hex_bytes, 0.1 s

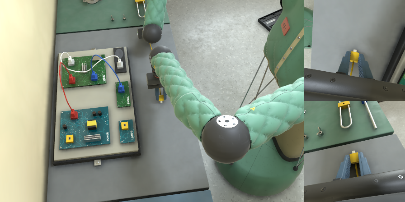R -27 1114 1203, -11 64 76, 99 0 14, 21. L 33 1094 789, 2 99 -14, -99 0 -14, 21. Base. Camera 1131, 0 82 57, 100 1 0

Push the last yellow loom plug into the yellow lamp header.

7F57F37AA7F77B8846FFF8108237DF7E47E27B4FFF800800800
